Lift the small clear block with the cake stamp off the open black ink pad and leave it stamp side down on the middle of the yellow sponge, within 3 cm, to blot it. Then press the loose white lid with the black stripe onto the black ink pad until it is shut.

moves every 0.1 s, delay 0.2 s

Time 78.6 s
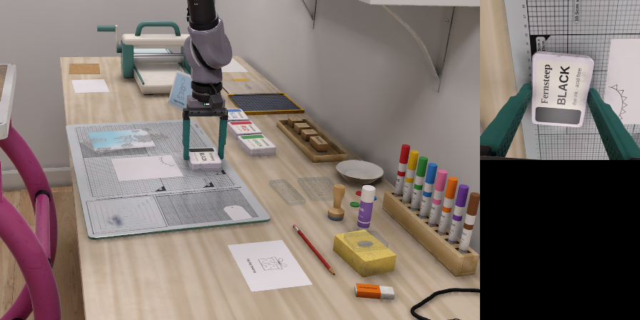C522 R486639585499600501402500480069e464490544

hold
hold
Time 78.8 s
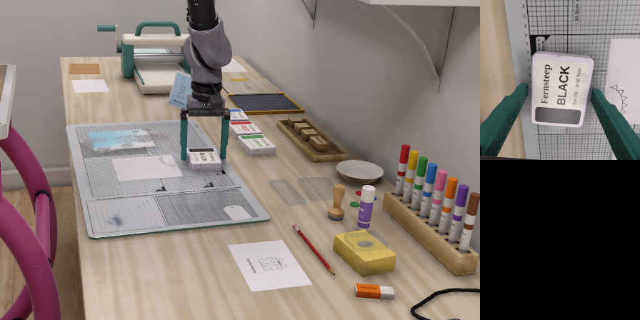C522 R486639585499600501402500480080e464490544

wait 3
R499493500
R499484500
R498473498
R496464496
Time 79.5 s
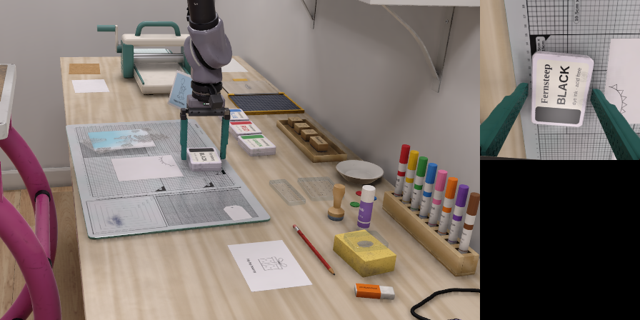C522 R486637585499600501402500479080e463487543

R493460493
R487462489
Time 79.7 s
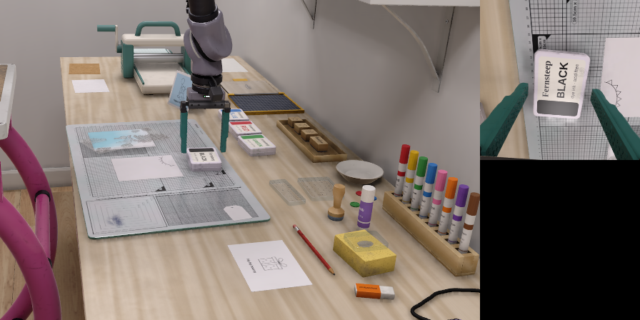C522 R486631584500600501402500480080e461481540

R485469488499500500500
R488477490
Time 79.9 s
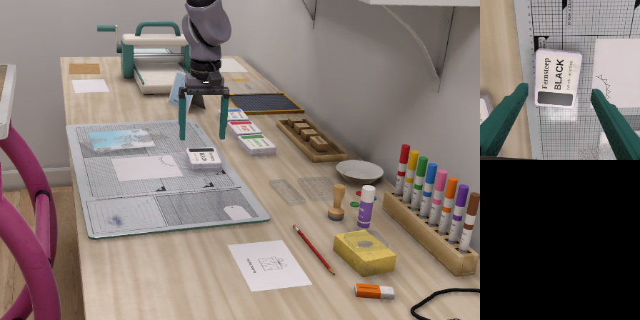C522 R484622583500600501402500479080e458474536

R492486493
hold
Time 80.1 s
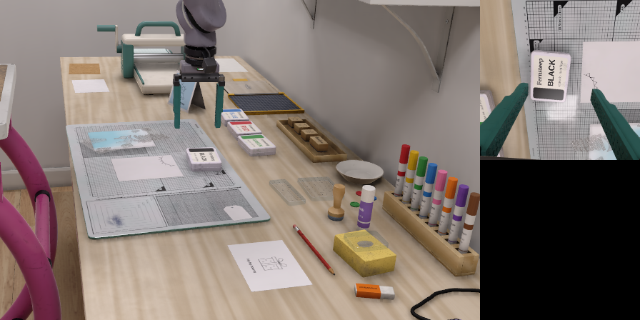C522 R481616580500600500402500479080e455469534

hold
hold
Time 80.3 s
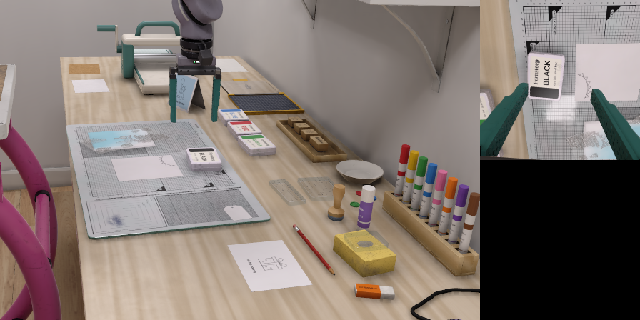C522 R480614579500600500402500479080e455468534

hold
hold
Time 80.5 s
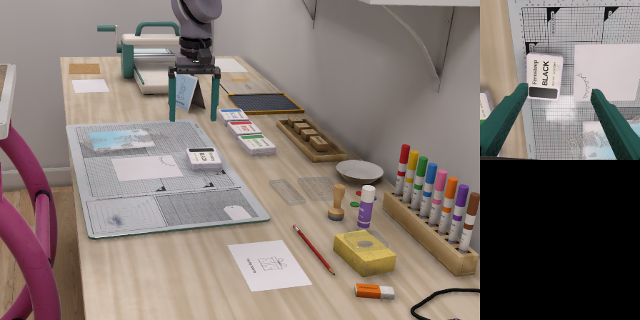C522 R480614579500600500402500479080e455468534

hold
hold
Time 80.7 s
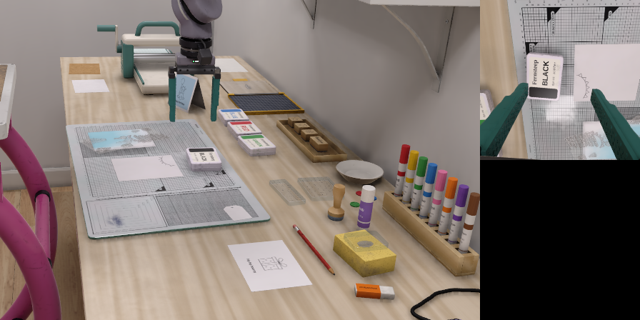C522 R480614579500600500402500479080e455468534

hold
hold
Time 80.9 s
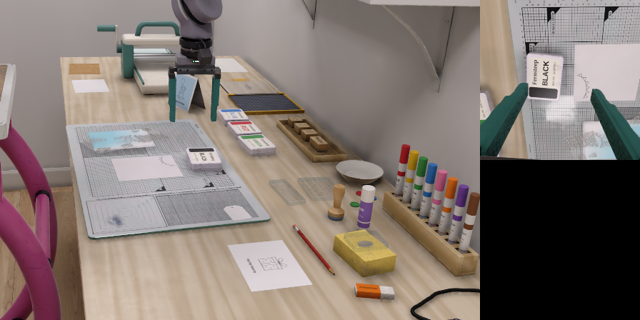C522 R480614579500600500402500479080e455468534

hold
hold
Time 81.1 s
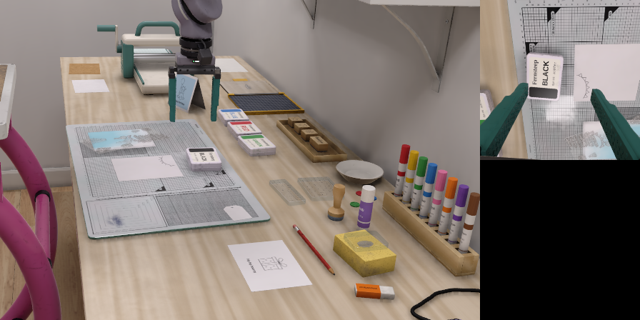C522 R480614579500600500402500479080e455468534

done
